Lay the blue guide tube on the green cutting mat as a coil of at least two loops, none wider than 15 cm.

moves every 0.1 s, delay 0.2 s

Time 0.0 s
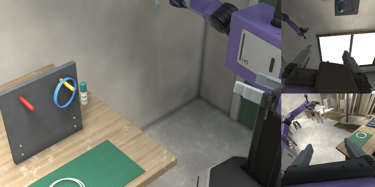C537 R530660586513529405401504488094e546701696 L567650460427507568433475431094e672669469

hold
B504500495
B514500482
B528499464
R495502499 L494502499 B541498447
B550497437
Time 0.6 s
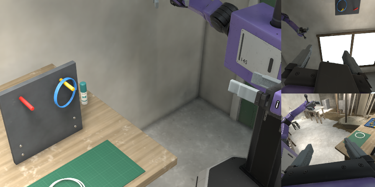C537 R527660588508529405400503492094e546701697 L557649461430507571430475434094e662669465

L494502501 B554497432
R499500502 B554497432
B549497437
R502499502 B541498448
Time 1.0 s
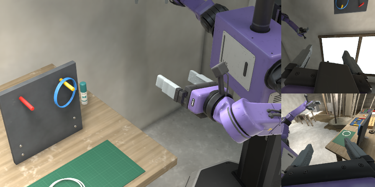C537 R507661598491529405401504511094e548701702 L513650467445507583418475448094e618668452

B529499465
R503499500 L504498500 B514499484
hold
R506498498 L507497498
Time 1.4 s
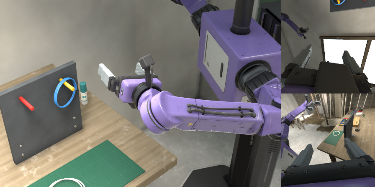C537 R496661607480529406403504522094e550701704 L487651476455507589413476458094e592668448

hold
hold
hold
hold
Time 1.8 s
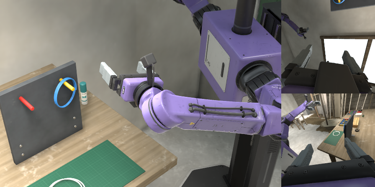C537 R498660606480529406403504522094e550701704 L490650475455507589413475458094e592668448

hold
L502499500
hold
hold
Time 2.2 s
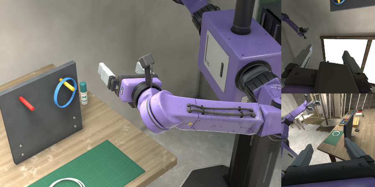C537 R498660606480529406402504522094e550701704 L490650475455507589413475458094e592668448

L495505503497499498489
L489511507493499497478
L478520513490498495500
L469528519489498494489
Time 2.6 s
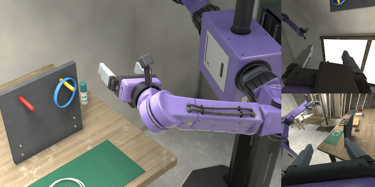C537 R498660606480529406403504522094e550701704 L488651476454510588413475458072e592668449

L460535523489498494500
L456540526489498494488
L454542528489498494500
L454543529489497494489
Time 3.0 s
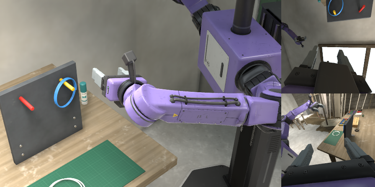C537 R498661606480529406403504522094e550701704 L477661482454523586412476459049e583663452

L454543530489497494500
L454543530489497495489
L455544530489497495500
L456544531489497495497
